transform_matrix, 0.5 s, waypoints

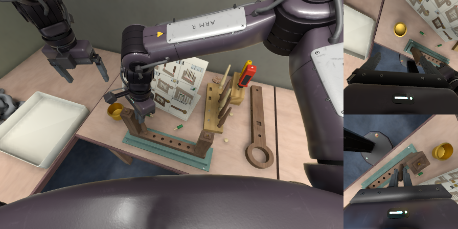R 392 105 218, -12 17 -98, 80 60 0, 12. L 487 264 334, 0 0 -100, 0 -100 0, 110. Base. Camera 122 -1 685, 52 -2 -86, -4 -100 0
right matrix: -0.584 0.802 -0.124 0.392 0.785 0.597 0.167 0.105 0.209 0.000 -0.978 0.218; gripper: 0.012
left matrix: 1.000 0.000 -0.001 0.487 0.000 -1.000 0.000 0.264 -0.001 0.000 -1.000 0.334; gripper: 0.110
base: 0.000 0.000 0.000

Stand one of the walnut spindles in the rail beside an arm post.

right matrix: -0.583 0.802 -0.129 0.392 0.786 0.597 0.162 0.105 0.207 -0.007 -0.978 0.197; gripper: 0.000
left matrix: 1.000 0.000 -0.002 0.488 0.000 -1.000 0.001 0.264 -0.002 -0.001 -1.000 0.333
